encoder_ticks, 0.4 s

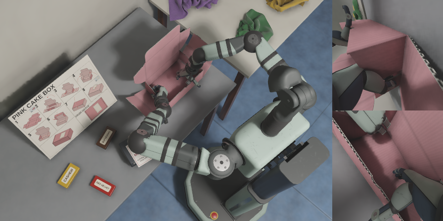R joints 97 9 66 79 63 -3 -33, 490 -35 34, -44 -11 -89, 86 23 -45, 81, tips 16 -31 88, 18 110 90, 2 111 91, -11 111 88. L joints 97 40 43 108 -6 33 -140, 554 138 32, 72 24 -65, -27 96 6, 0, tips 13 -30 104, 17 -41 105, 4 -43 104, -11 -45 101. Torso joints 699. Base. Camera -32 560 1585, 28 -25 -93, -62 -79 2
3153,2152,2802,2950,2767,2015,1667,81,16,-31,88,18,110,90,2,111,91,-11,111,88,3149,2498,2534,3278,1977,2426,455,0,13,-30,104,17,-41,105,4,-43,104,-11,-45,101,699,0,0,2048

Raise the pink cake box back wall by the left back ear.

3132,2131,2786,2904,2776,1981,1647,81,18,-28,91,18,110,89,-1,107,95,-11,111,88,3132,2492,2526,3262,1964,2420,444,0,14,-42,100,16,-35,102,4,-41,103,-10,-44,101,697,0,0,2048
